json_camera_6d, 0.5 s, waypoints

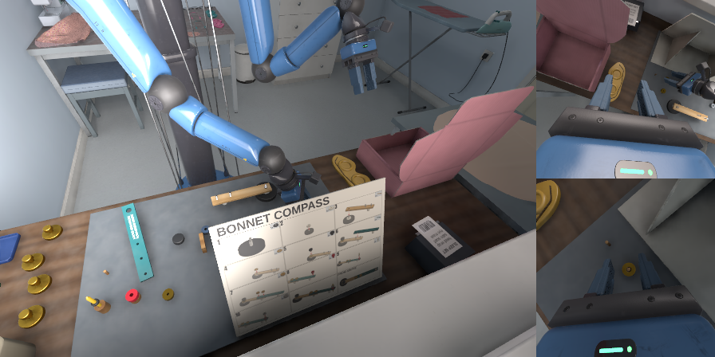R 126 91 766, 53 63 57, -17 73 -66, 44. L 288 -270 713, 29 92 26, -85 37 -38, 45. Base. Camera 689, 4 -66 -75
{"right": {"position": [0.126, 0.091, 0.766], "rotation": [0.833, -0.248, -0.495, -0.173, 0.733, -0.657], "gripper": 0.044}, "left": {"position": [0.288, -0.270, 0.713], "rotation": [0.446, 0.110, -0.888, -0.847, 0.372, -0.380], "gripper": 0.045}, "base": [0.000, 0.000, 0.000]}

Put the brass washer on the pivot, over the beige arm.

{"right": {"position": [0.125, 0.109, 0.784], "rotation": [0.831, -0.242, -0.500, -0.181, 0.732, -0.657], "gripper": 0.044}, "left": {"position": [0.288, -0.270, 0.713], "rotation": [0.446, 0.109, -0.888, -0.847, 0.372, -0.380], "gripper": 0.045}, "base": [0.000, 0.000, 0.000]}
